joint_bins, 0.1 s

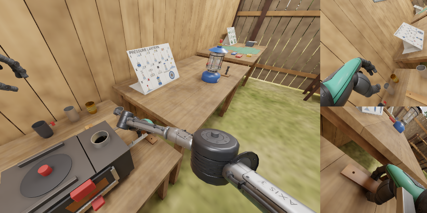R joints 83 -11 -90 43 35 -86 105, 630 50 15, 0 -1 -100, 72 -69 1, 42, tips 15 18 124, 24 75 126, 6 75 125, -10 41 66, -21 40 59. L joints 98 99 -66 117 73 -44 28, 558 421 375, 47 0 -88, -88 0 -47, 34, tips 15 -22 124, 24 -72 126, 6 -71 125, -10 -40 66, -21 -39 60. Torso joints 147. Base. Head -3 23. Camera 206 -5 537, 79 -5 -61, -5 -100 1

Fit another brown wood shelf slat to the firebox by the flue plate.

128 128 128 128 128 128 128 91 128 128 128 128 127 128 128 127 128 128 128 128 128 128 128 128 128 128 128 128 128 128 92 128 128 128 128 128 128 128 128 128 128 128 128 128 128 128 128 128 128 128 128 128
